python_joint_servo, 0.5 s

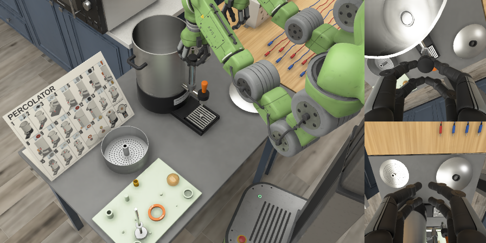R joints 23 -8 88 32 122 145 -66, 494 -370 269, 0 0 -100, -97 26 0, 12, tips 19 -14 146, 18 14 147, -18 14 147, -18 -14 146. L joints -30 15 79 19 61 -148 133, 522 -54 324, 0 0 -100, -74 -67 0, 28, tips 20 22 146, 18 -22 146, -18 -6 142, -18 6 142. Torso joints 817. Base. Camera 137 813 1256, 26 -53 -81, -89 -45 1
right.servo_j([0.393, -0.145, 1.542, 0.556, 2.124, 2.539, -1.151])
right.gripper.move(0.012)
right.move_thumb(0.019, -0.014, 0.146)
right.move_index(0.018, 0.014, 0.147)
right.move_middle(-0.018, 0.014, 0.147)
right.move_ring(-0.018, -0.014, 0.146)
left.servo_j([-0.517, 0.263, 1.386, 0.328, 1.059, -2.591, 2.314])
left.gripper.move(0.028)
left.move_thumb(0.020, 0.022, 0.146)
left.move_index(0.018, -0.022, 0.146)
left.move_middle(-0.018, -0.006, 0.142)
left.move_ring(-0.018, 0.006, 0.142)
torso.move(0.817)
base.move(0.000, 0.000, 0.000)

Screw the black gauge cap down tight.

right.servo_j([0.394, -0.146, 1.537, 0.559, 2.128, 2.535, -1.149])
left.servo_j([-0.509, 0.275, 1.377, 0.317, 1.052, -2.582, 2.015])
left.gripper.move(0.030)
left.move_thumb(0.019, 0.024, 0.146)
left.move_index(0.018, -0.023, 0.146)
left.move_middle(-0.018, -0.007, 0.142)
left.move_ring(-0.018, 0.007, 0.142)
torso.move(0.818)
